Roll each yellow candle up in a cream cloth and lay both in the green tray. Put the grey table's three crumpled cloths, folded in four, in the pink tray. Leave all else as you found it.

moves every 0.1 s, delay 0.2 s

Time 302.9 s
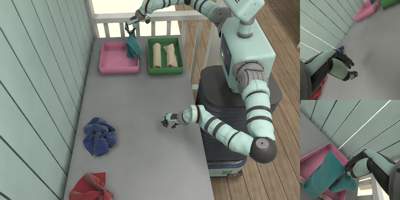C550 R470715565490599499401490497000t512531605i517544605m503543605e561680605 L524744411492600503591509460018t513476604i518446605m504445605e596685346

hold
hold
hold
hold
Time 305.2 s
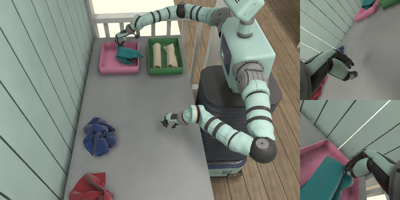C550 R449739564479598499402479497000t512532605i517544605m503543605e550697593 L524744411492600503591509460018t513476604i518446605m504445605e596685346

R484515500500500504500
R484514500500500504500
R486514500501500504500
R487513500501500504500
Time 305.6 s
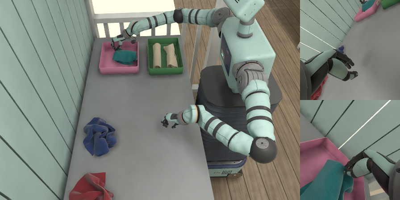C550 R441747564474597498403474497000t512532605i517544605m503543605e545702587 L524744411492600503591509460018t513476604i518446605m504445605e596685346

R488513500500500503500
R490513500500501503500
R491512499500501503500
R492512499500500503500
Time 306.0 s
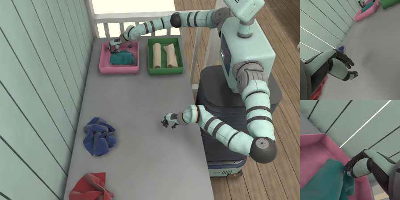C550 R435753564470595499405470498000t512532605i517544605m503543605e542706580 L524744411492600503591509460018t513476604i518446605m504445605e596685346

R494512500500500503500
R496511500500500502500
R499510500
R501509500
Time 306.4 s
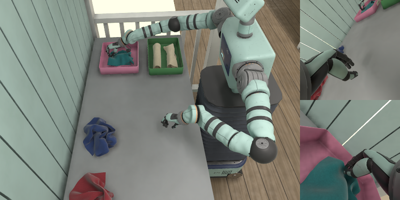C550 R432759563467594499406467498000t512532605i517544605m503543605e540707575 L524744411492600503591509460018t513476604i518446605m504445605e596685346

R502507501
R502504500
hold
hold
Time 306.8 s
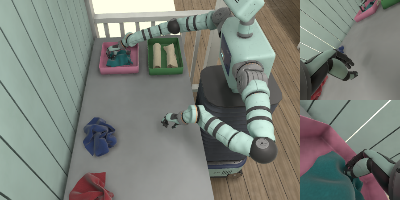C550 R431763564466594499406466497000t512532605i517544605m503543605e538709571 L524744411492600503591509460018t513476604i518446605m504445605e596685346

hold
hold
hold
R502498499
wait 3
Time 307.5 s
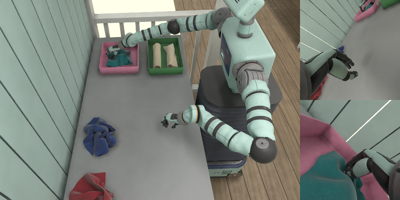C550 R431763563466594499406466497000t512532605i517544605m503543605e538709571 L524744411492600503591509460018t513476604i518446605m504445605e596685346

Rt501500500i501500500m500501500
R502497500t500496500i500505501m500506501
R502496500t500492500i500511500m500512500
Rt500491500i500512500m500512500
R502497500
hold
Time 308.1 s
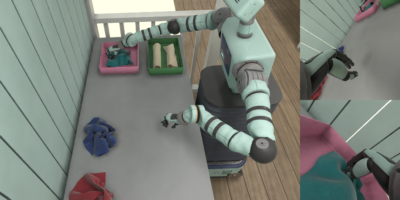C550 R431763563466594499406466497007t513528605i518548606m503549605e538709571 L524744411492600503591509460018t513476604i518446605m504445605e596685346

hold
hold
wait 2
R503496500
R503493500
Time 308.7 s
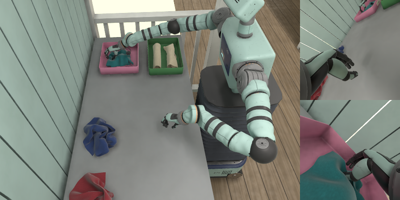C550 R431763563466594499406466497022t513522605i518557606m503556605e538709571 L524744411492600503591509460018t513476604i518446605m504445605e596685346

R503489501500500499500
R504485500500500498500
R505482500500500498500
R505481499500500498500
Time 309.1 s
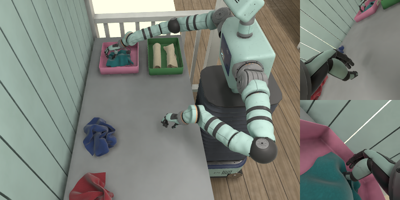C550 R432760564467595499406467498022t513522605i518557606m503557605e539708574 L524744411492600503591509460018t513476604i518446605m504445605e596685346

R507478498500500497500
R509475497500500495500
R512472496500500494500e501483512
R514469494500500494500
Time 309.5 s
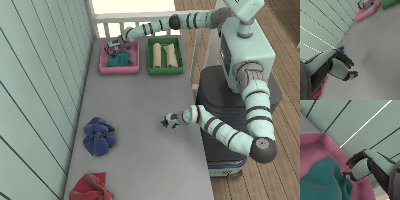C550 R434751563471596499404471498022t513522605i518557606m503557605e541704579 L524744411492600503591509460018t513476604i518446605m504445605e596685346

R516469493500500494500
R517471493500500494500
R518473492500500494500
R518476490499499494500
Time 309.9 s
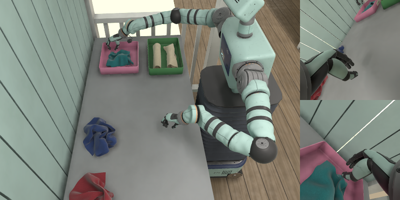C550 R439740561479598500402479498022t513522605i518557606m503557605e542698584 L524744411492600503591509460018t513476604i518446605m504445605e596685346

R519478488499499495500
R519480486500500495500
R516484488500500495500
R512489491
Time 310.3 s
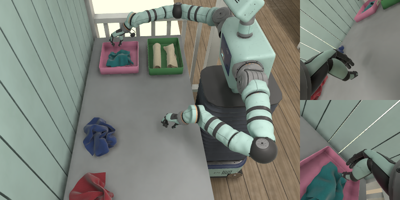C550 R449729556487599500401487497022t513522605i518557606m503557605e544691589 L524744411492600503591509460018t513476604i518446605m504445605e596685346

R507493495
R503497498500500499500
hold
hold
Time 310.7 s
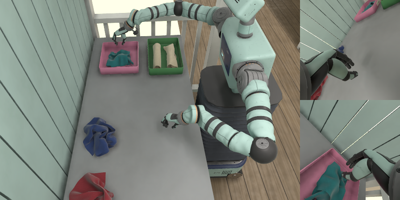C550 R453725552491600500400491497022t513522605i518557606m503557605e545689590 L524744411492600503591509460018t513476604i518446605m504445605e596685346

hold
hold
R501504506t500495500i500505500m500505500
R502511513500500499500t500491500i500509500m500509500
R502518520499500498500
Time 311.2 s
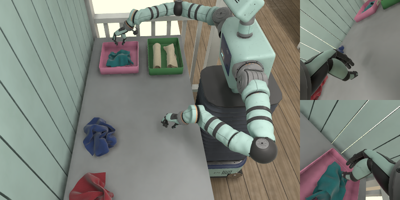C550 R453726552491600500400491497022t513522605i518557606m503557605e545690590 L524744411492600503591509460018t513476604i518446605m504445605e596685346

R502523524500500497500
R502524524500500497500
R502524522500500498500
R502523518500500498500
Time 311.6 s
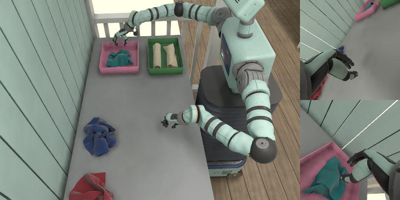C550 R453735562495600500400495497039t513514605i518566606m503565605e547693592 L524744411492600503591509460018t513476604i518446605m504445605e596685346

R503522515500500498500
R503522512501500498500
R502521510
R502521508
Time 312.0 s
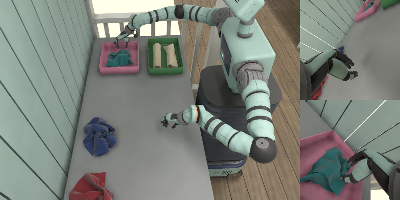C550 R454745569498600499400498497039t513513605i518566606m503565605e548696592 L524744411492600503591509460018t513476604i518446605m504445605e596685346

R502519506
R502517505
R502515504
R501512503
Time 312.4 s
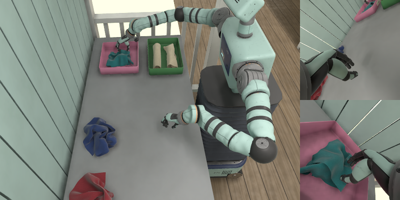C550 R454756573499600500400499497040t513513605i518566606m503565605e549702591 L524744411492600503591509460018t513476604i518446605m504445605e596685346

R501511502
R501509502
R501507501
R501506501
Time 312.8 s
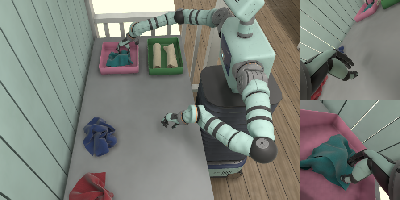C550 R454761574499600500400499497040t513513605i518566606m503566605e549704590 L524744411492600503591509460018t513476604i518446605m504445605e596685346

R501505501
R501503501
hold
R501502500
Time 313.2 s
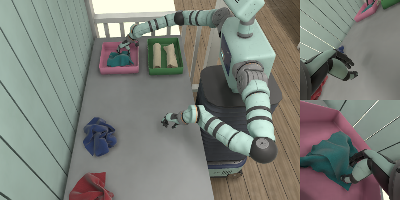C550 R454765574499600500400499497040t513513605i518566606m503565605e549706589 L524744411492600503591509460018t513476604i518446605m504445605e596685346

Rm501501501
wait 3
Ri500499499
Rt500494500i500505499m500508501
R502500501t500487500i500513500m500515501
R502500503t500486499i500512500m500517500
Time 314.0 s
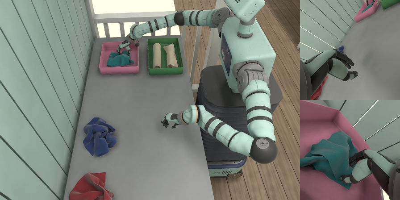C550 R454765574499600500400499497040t513512605i518566605m504565605e549706588 L524744411492600503591509460018t513476604i518446605m504445605e596685346

R501499504t501489499i500506500m500514500
R502499504t500497499
R502499505t500502500i500499500
R502499505m499501500
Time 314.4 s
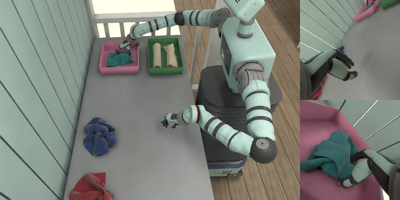C550 R454765575499600500400499497067t513499604i518578605m504580605e549706589 L524744411492600503591509460018t513476604i518446605m504445605e596685346

R502499505i500498501m499499500
R502499506m499498500
R502499506m499497500
R501499505m499496500
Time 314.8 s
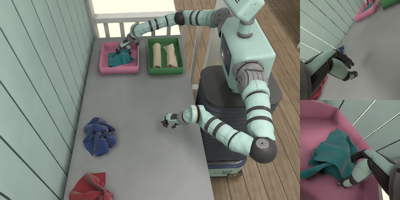C550 R455765578499600500400499497066t513501604i518577605m504583605e550705590 L524744411492600503591509460018t513476604i518446605m504445605e596685346

R501499506i500499500m500496500
R502499507m500496500e498497500
R502499507t500501500i500500499
R501499506
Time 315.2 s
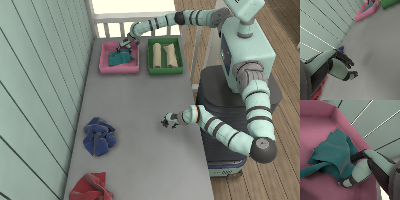C550 R455765580499600500400499497063t513501604i518576606m503579605e550705590 L524744411492600503591509460018t513476604i518446605m504445605e596685346

R501499505m500498500
R501499503
Ri500501500
hold
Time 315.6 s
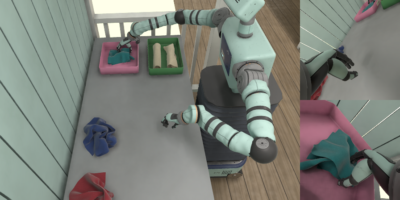C550 R455765582499600500400499497061t513502604i518576605m503577605e550704590 L524744411492600503591509460018t513476604i518446605m504445605e596685346

hold
R501495500t500505500i500497500m500499500
R501491500t500510500i500493500m500497500
R501486500t501516500i500490500m500495500
R501482500i500491500m500494500
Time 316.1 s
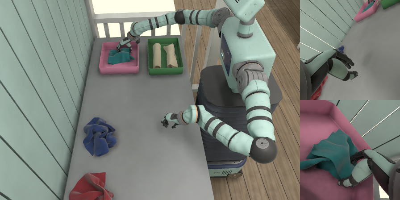C550 R455764583499600500400499497058t513504604i518575605m503575605e550704591 L524744411492600503591509460018t513476604i518446605m504445605e596685346

R501481500t500507500m500495500
R501481498t499492500i500503500m500499500
R500480494t499487500i500508500m500504500
R498479491
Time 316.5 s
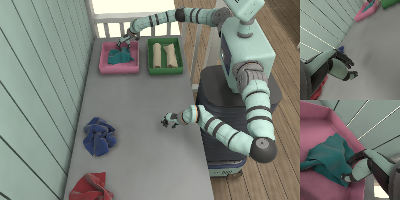C550 R455757583499600500400499497037t513517604i518565605m503569605e550700593 L524744411492600503591509460018t513476604i518446605m504445605e596685346

R498485493
R500494496t500498500
hold
hold
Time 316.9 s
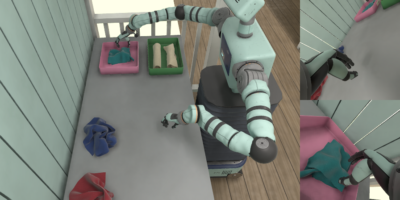C550 R454750580499600500400499497055t512505604i518573605m503573605e550698593 L524744411492600503591509460018t513476604i518446605m504445605e596685346

R500498499501497500500t500504500i500496500m500497500
R499498498501493501500t500505500m500499500
R497499497502489501500t501518499i500488500m500494500
R496500497503486501500t500502500i500499500m500499500
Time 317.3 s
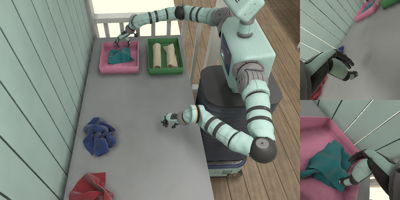C550 R453750579499600501400499494052t512507604i518571605m503572605e549698592 L524744411492600503591509460018t513476604i518446605m504445605e596685346

R497500497503485501500t501512498i500492499m500494499
R497500497503485501500t500494500i500504500m500499500
R497501497503485501500
R498502497503485501500
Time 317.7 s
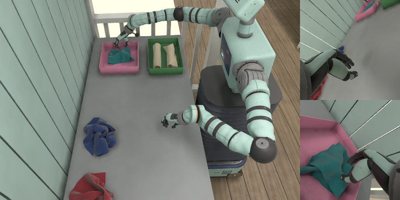C550 R451751578497600505404499472035t513517604i518564605m503568605e547700589 L524744411492600503591509460018t513476604i518446605m504445605e596685346

R499505498503486501500
R499508498503487501500
R499511498503488502500
R500513499503489502500
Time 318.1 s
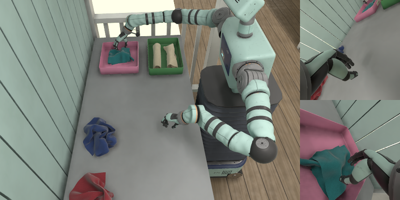C550 R450754577494600508413499452045t513510604i518569605m503568605e544702585 L524744411492600503591509460018t513476604i518446605m504445605e596685346

R500511500502494501500
R501509500501498501500
R502508500
R502507499
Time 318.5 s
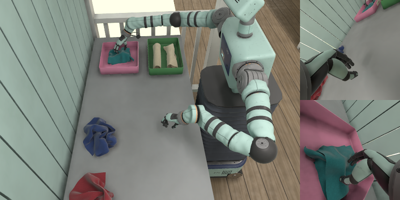C550 R449759577491599510419499441045t513510604i518569605m503568605e542704581 L524744411492600503591509460018t513476604i518446605m504445605e596685346

R501506500
R501506500
R501504500
R502501500
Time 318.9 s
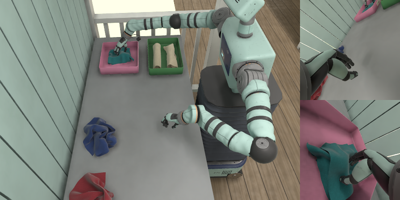C550 R449763577491599511420499440045t513510604i518569605m503568605e541706579 L524744411492600503591509460018t513476604i518446605m504445605e596685346

R502500500
Rt500500501
hold
hold
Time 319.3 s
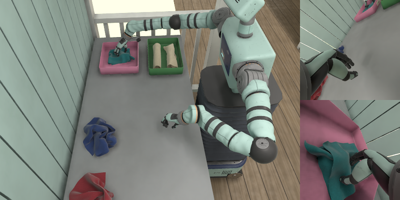C550 R449764577491599511420499441046t513510605i518569605m503568605e541706578 L524744411492600503591509460018t513476604i518446605m504445605e596685346

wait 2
Rt500493499i500506500m500506500
Rt500489499i500510500m500508500
Rt500489499i500510500m500507500
Rt500492500i500508500
Rt500495500
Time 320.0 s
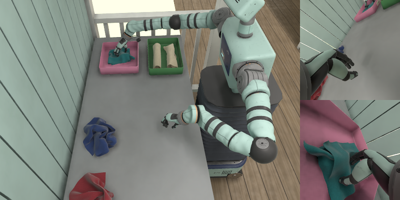C550 R449764577491599511420499441055t512505604i518574605m503573605e541706578 L524744411492600503591509460018t513476604i518446605m504445605e596685346

R502498500t500501500
Rt500508501i500497500m500498500
Rt501519501i500489501m500494500
Rt501527498i500482500m500491499
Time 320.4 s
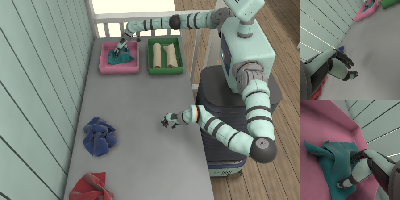C550 R449764577491599511420499441067t512499604i518581605m503576605e541706579 L524744411492600503591509460018t513476604i518446605m504445605e596685346

Rm500492499
Rt501512497i500489498m500491499
Rt500505499i500492499m500490500
Rt499500500i500496499
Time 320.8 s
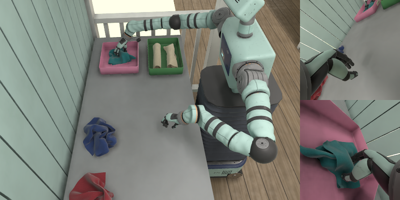C550 R449764577491599511420499441032t513522604i518566606m503568604e541706579 L524744411492600503591509460018t513476604i518446605m504445605e596685346

Rt500498501i500498500
Rt500498501m500497500
hold
Rt500498500
